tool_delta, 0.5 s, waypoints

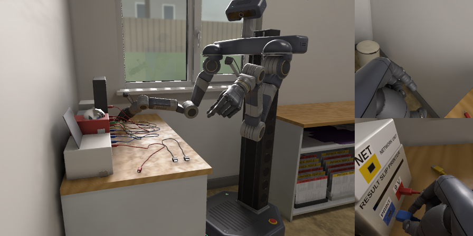R -385 375 1470, -70 69 -19, -26 0 97, 4, tips 16 33 124, 16 59 126, 7 45 63, -10 43 56, -22 42 51. L 114 180 824, -73 68 6, 9 1 100, 18, tips 15 -24 124, 15 -71 125, 6 -43 74, -10 -40 66, -21 -39 60. Base. Camera 1175, 0 23 97, 100 0 0

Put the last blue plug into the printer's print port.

R506499509500500501496t503531486i506469484m500499501r500500500l501499501 L500500500500500500501t500500500i500500500m500500500r500500499l500500500 B500500500
